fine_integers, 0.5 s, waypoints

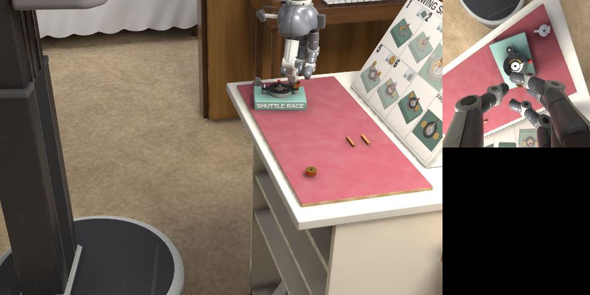R 600 -16 99, 2 0 -100, 41 91 1, 35, tips 0 -27 176, 30 -4 167, 0 31 178, -30 -4 167. Base. Camera 386 -1414 717, 2 86 -51, 100 -2 -1
60046,-1567,9915,6470,30519,56,3470,0,-2706,17571,3034,-362,16732,0,3094,17786,-3034,-394,16729,0,0,0

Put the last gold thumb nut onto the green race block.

59701,-9115,11065,-579,27859,-1045,3478,0,-2723,17583,3034,-356,16728,0,3080,17792,-3034,-354,16758,-18,0,3
